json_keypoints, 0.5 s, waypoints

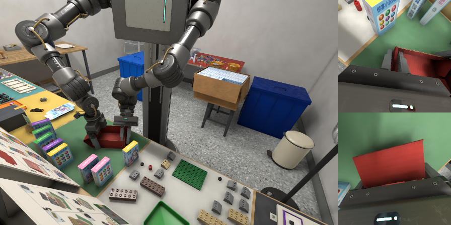R 435 -142 14, -2 14 -99, -98 -22 -1, 108. L 440 -15 34, 62 14 -77, 23 -97 1, 17. Base. Camera 935 256 592, -81 -11 -57, -20 98 8
{"right": {"points": [437.9, -158.3, 132.5, 497.5, -128.2, 14.0, 372.6, -156.0, 13.2]}, "left": {"points": [365.5, -31.4, 126.5, 444.1, -32.6, 34.0, 435.7, 3.3, 33.7]}, "base": [0.0, 0.0, 0.000]}

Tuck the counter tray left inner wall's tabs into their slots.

{"right": {"points": [437.7, -158.3, 131.3, 494.5, -128.6, 12.6, 374.3, -155.6, 12.3]}, "left": {"points": [366.5, -31.7, 122.7, 444.4, -28.6, 30.3, 437.7, 0.0, 30.3]}}
